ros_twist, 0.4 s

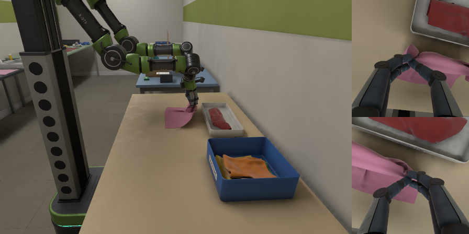R 637 -125 114, 18 5 -98, 35 -94 1, 0, tips 0 -7 145, 12 4 147, -12 4 146. L 657 78 132, 9 0 -100, 10 -99 1, 0, tips 0 5 145, 12 -5 146, -12 -7 146. Base. Camera 497 -1219 524, 4 91 -40, 100 -5 0

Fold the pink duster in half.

right_twist: {linear: {x: 0.016, y: -0.001, z: -0.005}, angular: {x: 0.00, y: 0.01, z: -0.01}}
right_gripper: {position: 0.000}
right_thumb: {thumb_x: 0.000, thumb_y: 0.000, thumb_z: 0.000}
right_index: {index_x: 0.000, index_y: 0.000, index_z: 0.000}
right_middle: {middle_x: 0.000, middle_y: 0.000, middle_z: 0.000}
left_twist: {linear: {x: 0.020, y: 0.000, z: -0.006}, angular: {x: 0.00, y: 0.02, z: -0.02}}
left_gripper: {position: 0.000}
left_thumb: {thumb_x: 0.000, thumb_y: 0.000, thumb_z: 0.000}
left_index: {index_x: 0.000, index_y: 0.000, index_z: 0.000}
left_middle: {middle_x: 0.000, middle_y: 0.000, middle_z: 0.000}
cmd_vel: {linear: {x: 0.000, y: 0.000}, angular: {z: 0.000}}
